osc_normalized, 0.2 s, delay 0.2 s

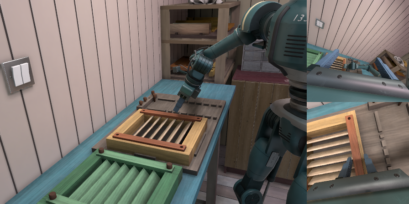R 414 -198 107, 37 -27 -89, -58 -81 1, 36. L 284 101 574, 59 -78 -18, -71 -62 35, 110. Base. Camera 713 720 529, -19 -90 -38, -97 22 -4

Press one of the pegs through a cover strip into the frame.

[0.136, -0.236, 0.007, 0.014, 0.019, 0.074, 0.35, 0.000, 0.000, 0.000, 0.000, 0.000, 0.000, -1.00, 0.000, 0.000, 0.000]
